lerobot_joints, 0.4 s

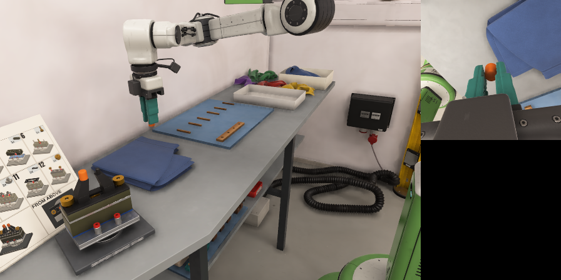R joints 14 80 -90 126 82 -96 40, 667 287 1088, 0 -1 -100, 95 -32 0, 17. Torso joints 550. Base. Camera 99 901 1397, 47 -77 -42, -86 -51 -3
{"j1.pos": 14.3, "j2.pos": 79.9, "j3.pos": -90.5, "j4.pos": 126.3, "j5.pos": 81.8, "j6.pos": -95.9, "j7.pos": 40.4, "grip.pos": 18, "t1.pos": 550.4, "forward.pos": 0.0, "left.pos": 0.0, "turn_left.pos": 0.0}

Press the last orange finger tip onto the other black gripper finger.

{"j1.pos": -1.7, "j2.pos": 81.7, "j3.pos": -87.8, "j4.pos": 112.2, "j5.pos": 83.1, "j6.pos": -95.3, "j7.pos": 42.2, "grip.pos": 0, "t1.pos": 549.9, "forward.pos": 0.1, "left.pos": -0.1, "turn_left.pos": 0.0}
